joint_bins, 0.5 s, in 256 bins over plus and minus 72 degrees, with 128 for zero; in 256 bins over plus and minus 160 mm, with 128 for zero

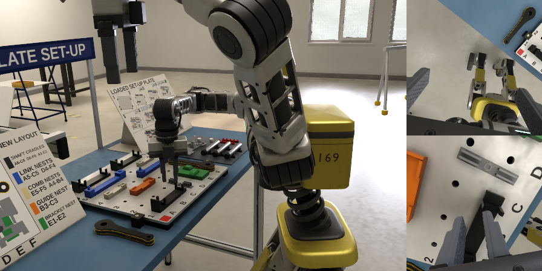R joints 80 45 -77 128 -92 98 -20, 332 -141 941, 0 0 -100, -98 -20 0, 23. L joints -14 147 52 80 -34 114 -143, 334 226 1313, 0 0 -100, 0 -100 0, 110. Torso joints 389. Base. Camera 150 864 1403, 7 -95 -31, -100 -6 -4

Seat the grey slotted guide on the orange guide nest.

125 147 130 131 128 126 47 53 128 128 128 128 128 128 128 255 128 128 128 128
